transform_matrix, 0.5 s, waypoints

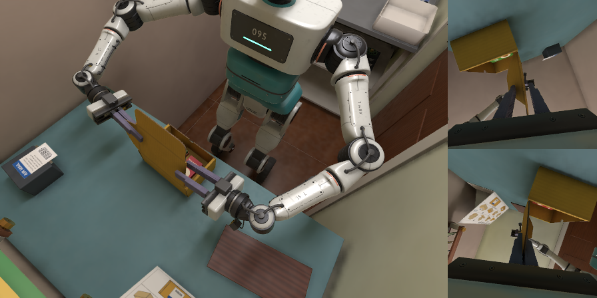R 551 -152 174, 11 97 -20, -98 7 -20, 2. L 560 32 176, -3 -98 -20, 98 -7 21, 36. Base. Camera 733 247 794, -42 -23 -88, -57 82 6
right matrix: 0.183 -0.977 0.109 0.551 -0.222 0.067 0.973 -0.152 -0.958 -0.202 -0.205 0.174; gripper: 0.002
left matrix: 0.220 0.975 -0.025 0.560 0.194 -0.069 -0.979 0.032 -0.956 0.210 -0.204 0.176; gripper: 0.036
base: 0.000 0.000 0.000

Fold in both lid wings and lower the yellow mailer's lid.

right matrix: 0.186 -0.976 0.109 0.551 -0.221 0.067 0.973 -0.149 -0.957 -0.205 -0.203 0.173; gripper: 0.001
left matrix: 0.218 0.976 -0.026 0.557 0.191 -0.069 -0.979 0.000 -0.957 0.209 -0.201 0.177
